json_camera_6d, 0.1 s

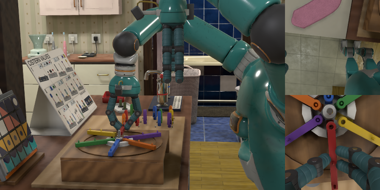R -55 87 1324, -4 98 21, -99 -6 13, 6, tips 0 -11 146, 12 12 147, -12 12 146. L 62 -52 934, 2 98 21, 5 -21 98, 126, tips 0 75 145, 12 -74 147, -12 -74 147. Base. Camera 466, -2 -98 -20
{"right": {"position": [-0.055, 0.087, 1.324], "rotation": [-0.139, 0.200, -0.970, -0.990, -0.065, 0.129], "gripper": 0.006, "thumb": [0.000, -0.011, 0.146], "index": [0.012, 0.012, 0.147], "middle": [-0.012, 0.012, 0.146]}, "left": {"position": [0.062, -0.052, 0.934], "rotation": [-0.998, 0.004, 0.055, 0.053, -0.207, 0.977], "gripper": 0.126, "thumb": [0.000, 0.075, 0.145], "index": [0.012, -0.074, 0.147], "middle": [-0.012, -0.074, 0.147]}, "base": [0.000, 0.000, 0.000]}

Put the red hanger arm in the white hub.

{"right": {"position": [-0.055, 0.090, 1.325], "rotation": [-0.139, 0.201, -0.970, -0.990, -0.064, 0.129], "gripper": 0.000, "thumb": [0.000, 0.002, 0.139], "index": [0.012, 0.002, 0.142], "middle": [-0.012, 0.002, 0.142]}, "left": {"position": [0.062, -0.052, 0.935], "rotation": [-0.998, 0.004, 0.055, 0.053, -0.207, 0.977], "gripper": 0.126, "thumb": [0.000, 0.075, 0.145], "index": [0.012, -0.074, 0.147], "middle": [-0.012, -0.074, 0.147]}, "base": [0.000, 0.000, 0.000]}
